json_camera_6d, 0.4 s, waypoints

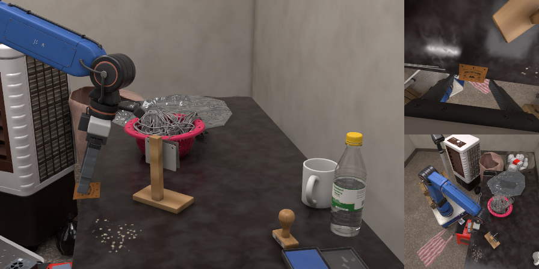R -287 106 1273, -30 91 27, 15 33 -93, 106. Camera 564, 0 -94 -34
{"arm": {"position": [-0.287, 0.106, 1.273], "rotation": [0.940, 0.240, 0.241, 0.155, 0.328, -0.932], "gripper": 0.106}}

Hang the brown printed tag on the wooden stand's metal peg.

{"arm": {"position": [-0.306, 0.110, 1.270], "rotation": [0.814, 0.492, 0.310, 0.155, 0.330, -0.931], "gripper": 0.106}}
